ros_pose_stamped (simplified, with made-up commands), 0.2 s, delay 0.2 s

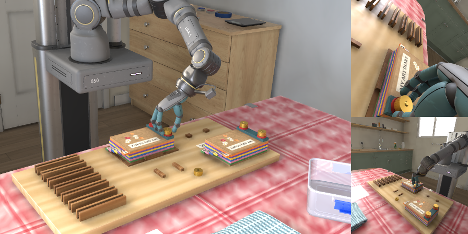R 513 13 83, 0 1 -100, -34 -94 -1, 24, tips 12 21 104, 21 56 105, 4 58 106. Base. Camera 1417 -648 600, -73 56 -39, 59 81 4
pose: {position: {x: 0.5131, y: 0.0126, z: 0.0833}, orientation: {x: -0.985, y: 0.175, z: 0.002, w: 0.003}}
gripper: {position: 0.0236}
thumb: {thumb_x: 0.0125, thumb_y: 0.0212, thumb_z: 0.1039}
index: {index_x: 0.0206, index_y: 0.0562, index_z: 0.1053}
middle: {middle_x: 0.0038, middle_y: 0.0584, middle_z: 0.1055}
base: {forward: 0.0000, left: 0.0000, turn_left: 0.000}

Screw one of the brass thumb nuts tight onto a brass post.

pose: {position: {x: 0.5129, y: 0.0125, z: 0.0835}, orientation: {x: -0.996, y: 0.084, z: 0.002, w: 0.003}}
gripper: {position: 0.0313}
thumb: {thumb_x: 0.0123, thumb_y: 0.0177, thumb_z: 0.1039}
index: {index_x: 0.0196, index_y: 0.0610, index_z: 0.1053}
middle: {middle_x: 0.0047, middle_y: 0.0614, middle_z: 0.1055}
base: {forward: 0.0000, left: 0.0001, turn_left: 0.000}
